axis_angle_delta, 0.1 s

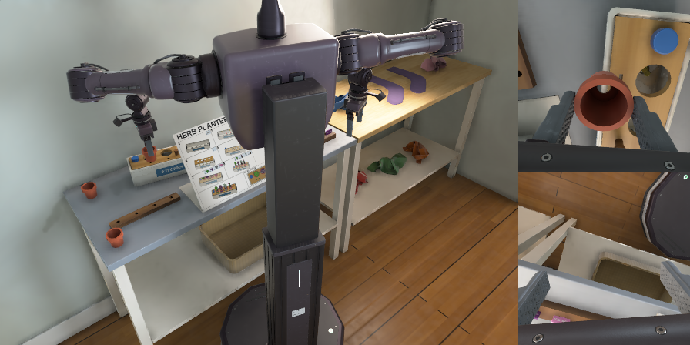R 278 -400 198, 0 0 -100, -70 72 0, 110. L 463 373 158, 0 0 -100, 99 12 0, 55. Base. Camera -915 315 985, 78 -21 -59, -29 -96 -4

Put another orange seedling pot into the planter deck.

right position: -0.1 0.0 0.0
left position: 3.2 -5.2 0.8; rotation: -0.33 -0.92 -0.23 0.1; gripper: 4.7
base: 0.0 0.0 0.0
